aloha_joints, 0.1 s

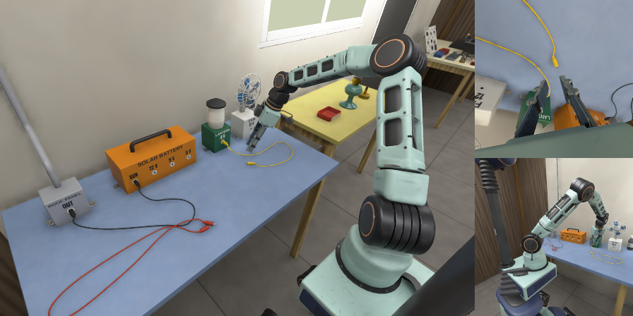R joints 51 42 42 92 -11 46 -61, 590 -129 97, 23 26 -94, -76 65 -1, 32. Torso joints 237. Base. Camera -9 479 680, 59 -53 -61, -64 -77 6
[0.886, 0.731, 0.728, 1.606, -0.189, 0.805, -1.072, 0.23, 0.237, 0.000, 0.000, 0.000]

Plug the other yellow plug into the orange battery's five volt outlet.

[0.910, 0.768, 0.731, 1.631, -0.208, 0.781, -1.145, 0.23, 0.237, 0.000, 0.000, 0.000]
